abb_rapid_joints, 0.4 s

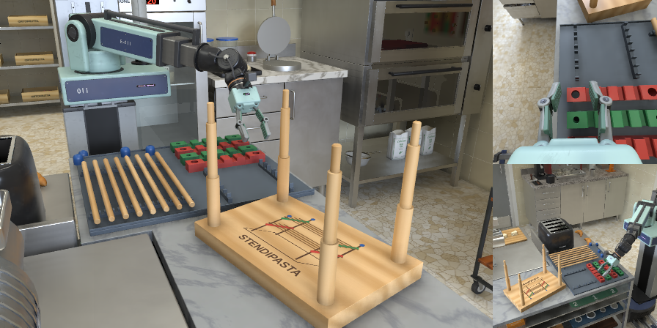R joints -36 83 41 41 -35 -49 52, 647 315 83, 72 -1 -70, -1 -100 0, 49. Torso joints 701. Base. Camera 1680 -160 437, -86 37 -36, 40 92 0
MoveAbsJ [-36.1,82.6,40.7,40.6,-34.8,-48.7,52.3], vmax, fine, tool0;
g_MoveTo 49.2;
Set_torso [701.3];
Set_base [0.0,0.0,0.0];

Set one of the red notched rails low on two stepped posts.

MoveAbsJ [-36.2,78.4,43.9,43.9,-37.8,-45.1,56.0], vmax, fine, tool0;
Set_base [0.0,-0.2,0.0];
